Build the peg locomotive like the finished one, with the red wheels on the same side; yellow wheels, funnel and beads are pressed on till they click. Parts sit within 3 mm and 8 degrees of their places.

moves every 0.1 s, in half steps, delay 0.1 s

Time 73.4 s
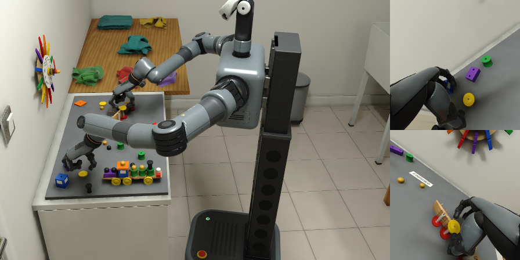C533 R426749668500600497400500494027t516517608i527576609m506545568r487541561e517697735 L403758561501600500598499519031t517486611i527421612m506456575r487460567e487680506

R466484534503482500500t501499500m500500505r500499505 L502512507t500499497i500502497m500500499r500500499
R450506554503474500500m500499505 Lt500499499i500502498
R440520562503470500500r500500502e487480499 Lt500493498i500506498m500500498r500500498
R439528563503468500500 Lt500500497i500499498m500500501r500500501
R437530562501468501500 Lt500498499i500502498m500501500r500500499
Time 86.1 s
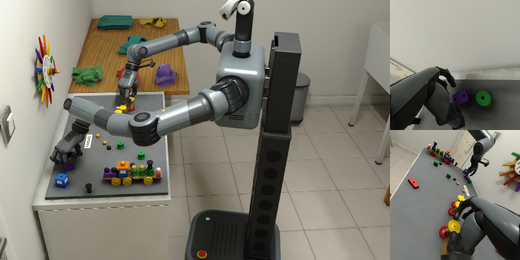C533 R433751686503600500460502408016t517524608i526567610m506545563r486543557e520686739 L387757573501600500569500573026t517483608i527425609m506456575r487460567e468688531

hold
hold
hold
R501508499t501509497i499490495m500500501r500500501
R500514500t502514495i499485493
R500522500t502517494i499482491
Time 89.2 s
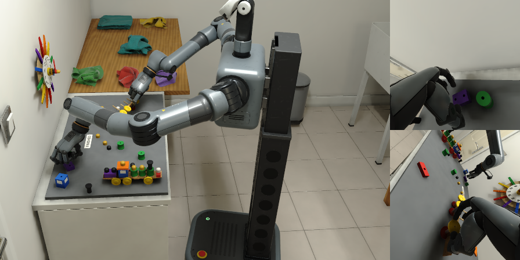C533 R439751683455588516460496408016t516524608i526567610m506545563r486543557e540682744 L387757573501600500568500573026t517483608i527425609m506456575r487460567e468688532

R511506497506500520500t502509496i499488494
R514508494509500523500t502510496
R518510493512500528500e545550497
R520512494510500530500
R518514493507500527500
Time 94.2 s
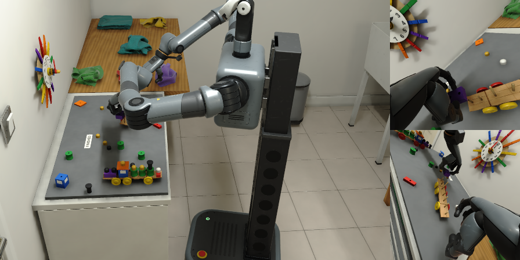C533 R456739706495600505416499446026t517518608i527575609m506544575r487540567e555652740 L430745645501600499600499494014t517475608i526435609m506455564r486458556e460687554

R503484525494534494500 L516512524501510501500e500508514
R503484525496534496500 L506508508
R502484524497532497500
R503488520497526497500 L499502499501500499500
R502490516497520497500
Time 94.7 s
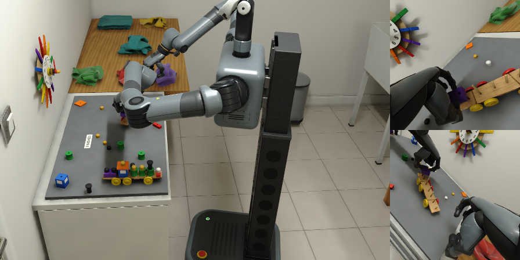C533 R457735713500600502404500473026t517518608i527575609m506544575r487540567e558646737 L432747648501600500599499490014t517475608i526435609m506455564r486458556e460688556

R500494508499512499500
hold
hold
L500506500500496500500
L500512503500492500500
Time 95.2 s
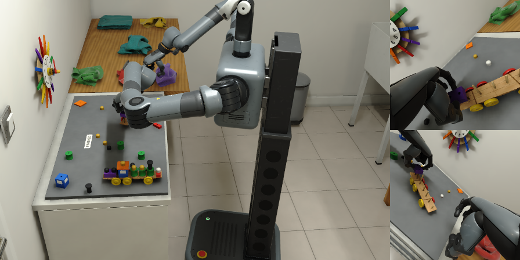C533 R457735714501600501402501478026t517518608i527575609m506544575r487540567e558645736 L431748648501600500600499491014t517475608i526435609m506455564r486458556e460688556

L499514504
L500512503
L500508500
R501500499 L499506499
hold
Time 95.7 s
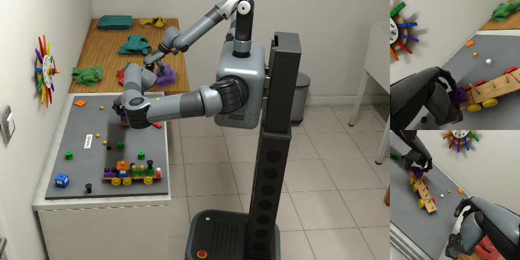C533 R457735714501600501402501478026t517518608i527575609m506544575r487540567e558645736 L431751649501600500600499493014t517475608i526435609m506455564r486458556e461690558

hold
hold
L501514501
L501526501500502500500
L501524499
L501512499
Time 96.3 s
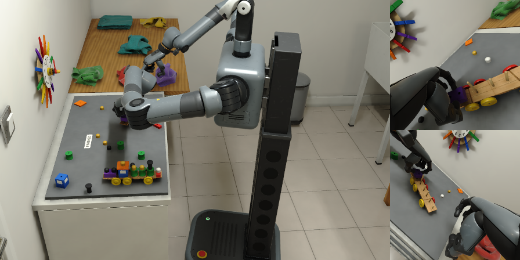C533 R457735714501600501402501478026t517518608i527575609m506544575r487540567e558645736 L431754649501600500600499492014t517475608i526435609m506455564r486458556e461691558

L500506500
L501502501
hold
hold
hold
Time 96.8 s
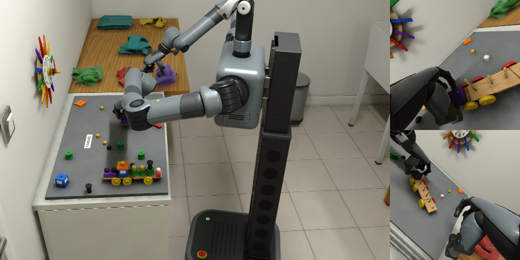C533 R457735714501600501402501478026t517518608i527575609m506544575r487540567e558645736 L431756649501600500600499492014t517475608i526435609m506455564r486458556e461692558

Ri500499500 Lt501495499i499507497
Lt500499500i500501500
Lt500501500i500499500
Lt500502500i500498500
Lt500503499i500498499
Lt500503500i500498500
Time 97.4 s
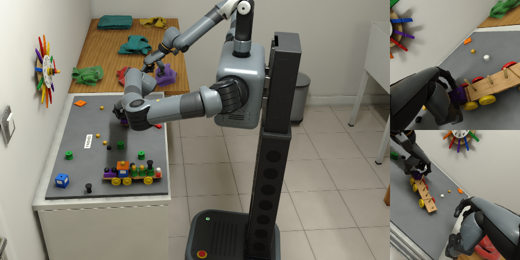C533 R457735714501600501402501478025t517518608i527575609m506544575r487540567e558645736 L431756649501600500600499492017t517477608i526432610m506455564r486458556e461692558

Lt500505500i500494500m500501503r500501503
Lt501503500m500501507r500502506
Lm500501507r500502507
Li500499499m500500506r500501506
R500500492 Lm500500505r500500504
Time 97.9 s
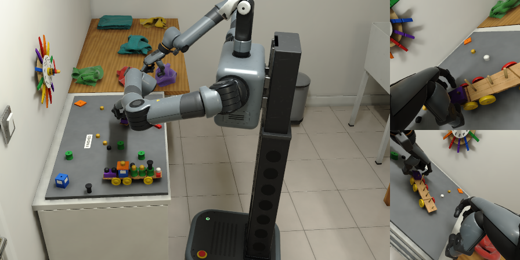C533 R457735714501600501402501478025t517518608i527575609m506544575r487540567e558645736 L431756649501600500600499492023t517481608i526426609m506457571r487460564e461692558

R498504470 Lr500500503
R498510445
R499514421
R499514418 L499498499
R498510442 L500492497
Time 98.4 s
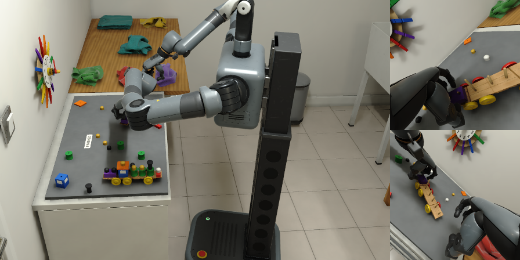C533 R457737700501600501402501478025t517518608i527575609m506544575r487540567e555653740 L431756649501600500600499492023t517481608i526427609m506457575r487460566e461692558

R498506465 L500488497
R500504472500498500500 L500486497
R500504472e496544513 L500486497
R500504472500498500500e497572514 L499486496
R500506475e504612516 L499486496
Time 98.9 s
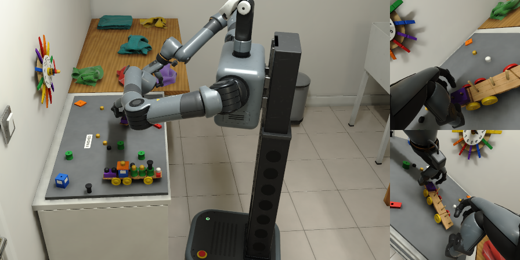C533 R457739690501600502403501477025t517518608i527575609m506544575r487540567e553666744 L431752648501600500600499492023t517481608i526427609m506457575r487460566e461690557

R497504475e510664507 L500486497
R500504480500502500500e510702481 L498488493
R500504477e499710449 L497490483
R501506470e491678429 L497494472
R500506463e481632428 L495496468500498500500
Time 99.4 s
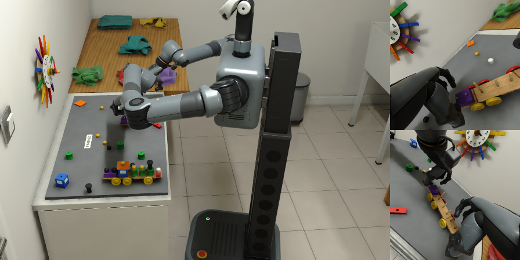C533 R456740683500600501402501478025t517518608i527575609m506544575r487540567e554715736 L431749644501600500600499492023t517481608i526427609m506457575r487460566e461688553

R500506460e478588439 L495494468
R500506463e480558455 L494494469
R500506460e477540466 L494494466
R498510436e464532471 L488496441499498499500
R497514408e450526468 L485496413
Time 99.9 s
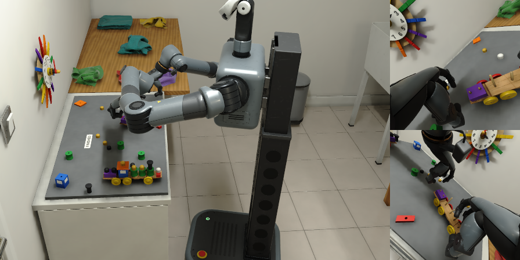C533 R456742671500600501403501478025t517518608i527575609m506544575r487540567e547731723 L429748633501600500600499493023t517481608i526427609m506457575r487460566e463686543

R496514395 L482498398500496500500
R497516394 L482498396
R497518397 L482498398500496500500
R497516400 L483496400
R499516398 L482496398
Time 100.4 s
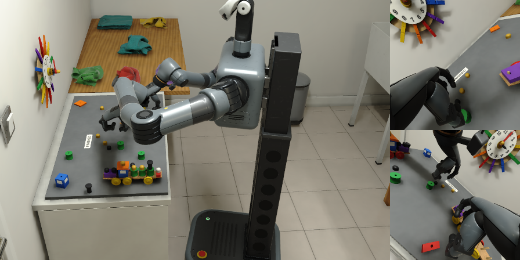C533 R456746645500600502403501478025t517518608i527575609m506544575r487540567e531738711 L425747608501600500600499496023t517481608i526427609m506457575r487460566e474680519

R499516398 L482498398499498499500
R497516397 L482498398500496500500
R497516400 L482498398500496500500
R497518400 L482496398
R497518400 L482496398500496500500
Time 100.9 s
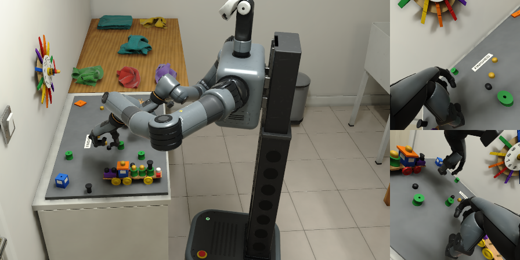C533 R456751614500600502403500478025t517518608i527575609m506544575r487540567e518741692 L420746577501600500600499499023t517481608i526427609m506457575r487460566e490673504

R499516401e460496435 L482498398
R499512409499500501500e448480453 L482498398500496500500
R499510432e460480467 L482498398
R498508456e478490473 L483500403499498499500
R498504479 L485510413499498499500
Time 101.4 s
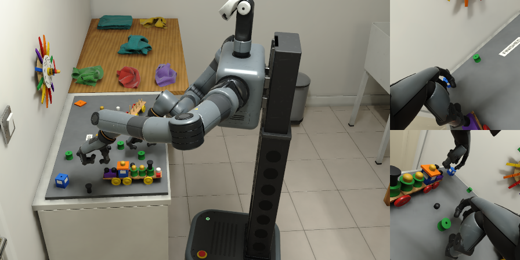C533 R456754593499600502403500478025t517518608i527575609m506544575r487540567e508738679 L415746549501600500600499502023t517481608i526427609m506457575r487460566e504665497

R500500494 L486526428500498500500
L492534459
L498536484
L500522497
hold
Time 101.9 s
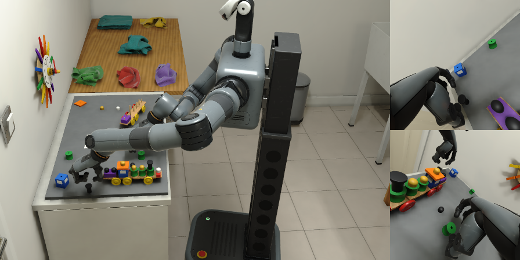C533 R456754592499600502403499478025t517518608i527575609m506544575r487540567e507738678 L413753538501600500600499502023t517481608i526427609m506457575r487460566e506667496

hold
hold
hold
R501514501t500505500i499495500
R501526501
R500526500i499495500
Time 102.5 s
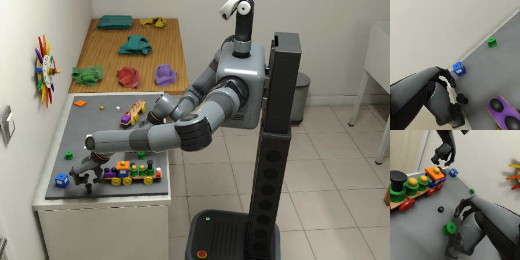C533 R456757592499600502403500477020t517521608i526571609m506544575r487540567e508739679 L413753538501600500600499503023t517481608i526427609m506457575r487460566e506667496

R499516501t500503500i499495500 L500500500
R499508501i499495500
R500504500t500502500i499495500
Rt500503500i500495500
Rt500503500i500499500
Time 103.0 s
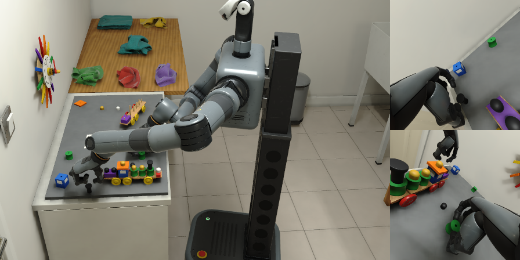C533 R456759592499600502403499477014t517524608i526565609m506544575r487540567e509739679 L413753538501600500600499503023t517481608i526427609m506457575r487460566e506667496

Rt500500499i500499499
R500496503t501502498i500496498m500500498r500500498
R499480510500498500500t501505498i500493497m500500497r500500497
R496462524t501506498m500500497e486486523
R494464555500494500500t500507498i499492497m500500497r500500497e491484552
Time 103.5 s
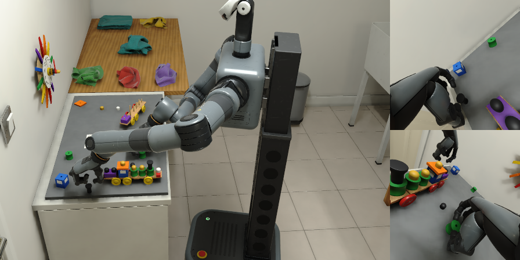C533 R456756594499600502403499477012t517526607i525564609m506544572r487540564e508738682 L413753538501600500600499503023t517481608i526427609m506457575r487460566e506667496

R490472585500490500500t500505498i499493497m500500497r500500497e511488578
R489478601499490499500t501504499m500500497e527490585
R487480605500490500500t501503499i499494497m500500497r500500497
R487482605501488499500m500500497
R487480602501488499500t501504499i499493497m500500497r500501497 L500500500
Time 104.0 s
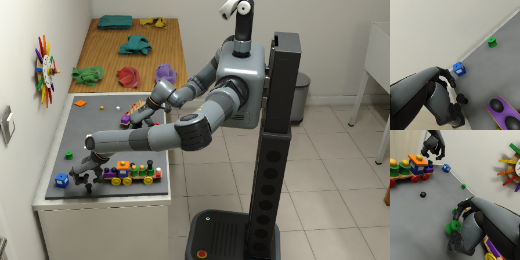C533 R452750618499600501405500468011t517527608i525564609m506544568r487541560e514734704 L413753538501600500600499503023t517481608i526427609m506457575r487460566e506667496

R487480602500490500500t501505498i499492496m500500497
R487480602500490500500t501506498i499491496r500501498
R489480603500490500500m500501498r500501498
R489480603500490500500t502506498
R487482602501488499500r500501499
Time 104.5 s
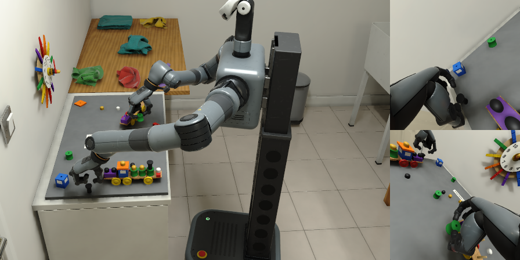C533 R448744646500600501409500458011t516527608i525564609m506545564r487542557e527726723 L413753538501600500600499503023t517481608i526427609m506457575r487460566e506667496

R487482602501488499500
R486480603500490500500
R487480602500490500500
R488484598500490500500
R490492588500492500500
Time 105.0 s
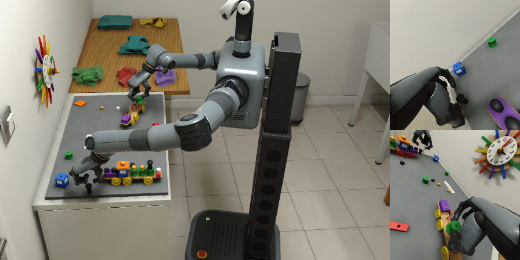C533 R444740674500600501414501449012t517527608i525564609m506545564r486543556e538715734 L413753538501600500600499503023t517481608i526427609m506457575r487460566e506667496

R492510559500494500500
R495524528
R499520507503500500500
R500508500t501504499i499493497
Rt501502499i499495498
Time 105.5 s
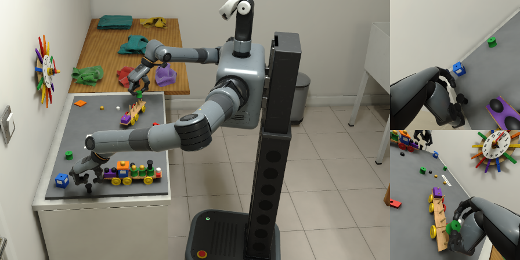C533 R442743685500600502416501446012t517526608i525564609m506545564r486543556e542714736 L413753538501600500600499503023t517481608i526427609m506457575r487460566e506667496

Rm500500501r500500501
Rr500499502
R500502497499500504500m500499502
R500506494497500509500
R500508497
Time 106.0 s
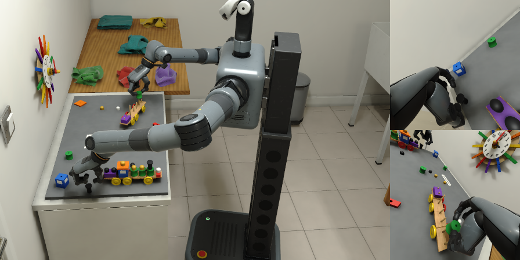C533 R442743685498600501416499446011t517526608i525564610m506544565r487542558e543715735 L413753538501600500600499503023t517481608i526427609m506457575r487460566e506667496

R499508499
R500510500
R500510500
R500510500
R500506500
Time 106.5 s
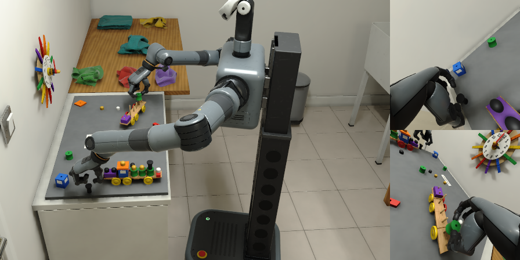C533 R442746684496600500416497446011t517526608i525564610m506544566r487542558e544716735 L413753538501600500600499503023t517481608i526427609m506457575r487460566e506667496

hold
hold
R500512500
R501522499
R501528499
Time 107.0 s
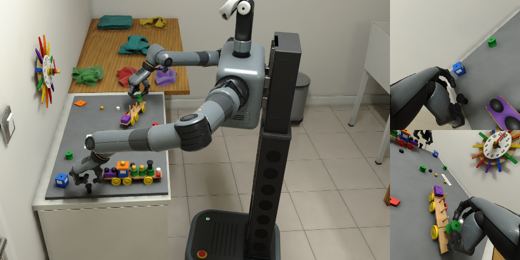C533 R442748684496600500416497446011t517526608i525564610m506544566r487542558e544717734 L413753538501600500600499503023t517481608i526427609m506457575r487460566e506667496

R500526500
R499518501
R501512501
hold
hold
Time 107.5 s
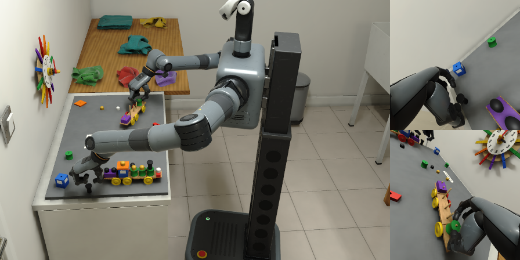C533 R442753684496600500416497446011t517526608i525564610m506544566r487542558e545718733 L413753538501600500600499503023t517481608i526427609m506457575r487460566e506667496

hold
Rt501501500i500497499 L500514500500498500500t500495500i500505500
Rt499500500i500499500 L500526500
Rt500499500i500501500 L500526500i500505500
Rt500498500i500502500 L500518500t500498500i500505500
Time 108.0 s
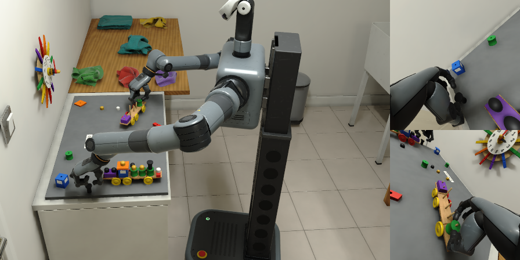C533 R442753684496600500416497446012t517526608i526564610m506544566r487542558e545718733 L413757538501600500600499503017t517477608i526431609m506457575r487460566e504669497

R500500500t500497500i500502500 L501510501i500505500
R500496500t500497500i500503500 Lt500498500i500505500
R500480506t500492499i501509499m500500503r500499503 L500500500t500497500i500505500
R503464517t501495499m500500506r500499505 Lt500496500i500505500
R508462544m500500506r500499506 Lt500496500i500505500
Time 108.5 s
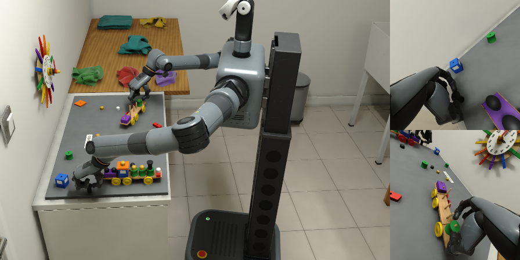C533 R442749686496600501416497446024t517518607i526573609m506544568r487541561e545716735 L413759538501600500600499503010t518474608i525439609m506457575r487460566e504669497

R512466571500500497500m500500506r500499505 L501496501t500500499i500501499
R512470588 L501474501t500498498i500502498m500500499r500500499
R512470590500500497500r500500502 L502452507t501495498i500504497m500500497r500500497
R514470589 L507436530500502500500
R514472589500500497500 L513434558500504500500t501494498i500506498m500500497r500500497
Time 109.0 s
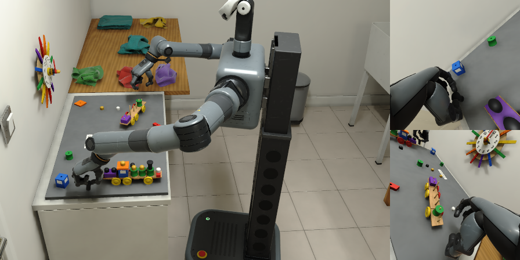C533 R445741706498600500416498446025t518518607i527575609m506544574r487540566e552708739 L414752540501600500600499503008t517473608i525439608m506456573r487460565e506666496

R514474586 L518454582500506500500m500500497r500500497
R512476579503500497500 L520476600500506500500i500507497m500500497r500500497
R506482559 L520490606500506497500m500500497r500500497
R503488537 L521492604500508500500
R502492518 L524492604500508500500m500500497r500499497e448518528
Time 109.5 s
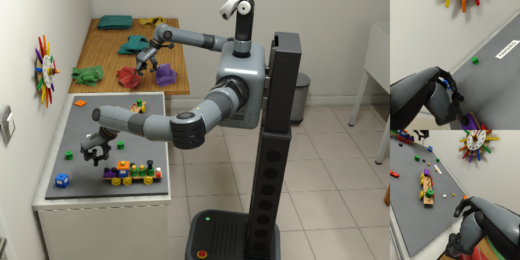C533 R448735726500600501416500446025t518518607i527575609m506544574r487540566e555704741 L418743565501600500600499498008t517472608i525439609m506456568r487460560e497669500

R503498506499500499500 L524490604500508500500
L523490606500508500500m500500497
L523492606500508500500m500499498r500499499
L523492606500508500500
L523492606500508500500
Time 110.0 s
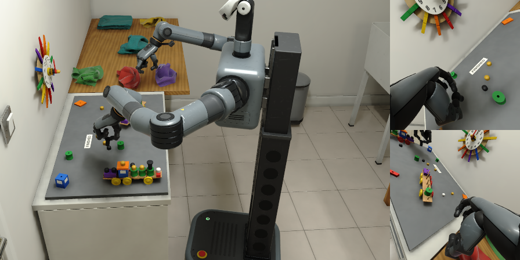C533 R448735727500600500416500445025t518518607i527575609m506544574r487540566e554704741 L424740594501600500600499490008t517472608i525439609m506456564r487458557e481675512

L523492606500508500500
L521490604500508500500
L521490604501508501500
L523492606501506501500
L524492604501506499500
